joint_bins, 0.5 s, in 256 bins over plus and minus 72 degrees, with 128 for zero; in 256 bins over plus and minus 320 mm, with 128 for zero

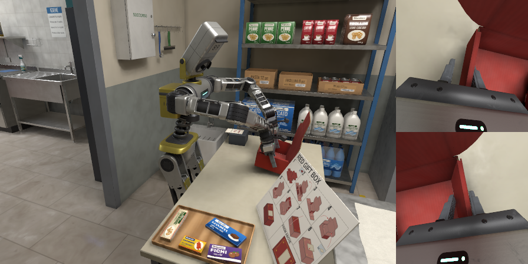R joints 90 12 -117 86 68 -60 85, 508 -25 65, 36 -1 -93, 0 -100 1, 33. L joints 87 45 -111 100 63 -57 65, 508 212 69, 35 0 -94, -1 -100 0, 33. Torso joints 446. Base. Camera 543 -1261 700, -32 87 -36, 94 35 0

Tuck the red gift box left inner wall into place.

146 134 141 137 145 112 120 76 150 133 134 136 149 110 120 77 131 128 128 128
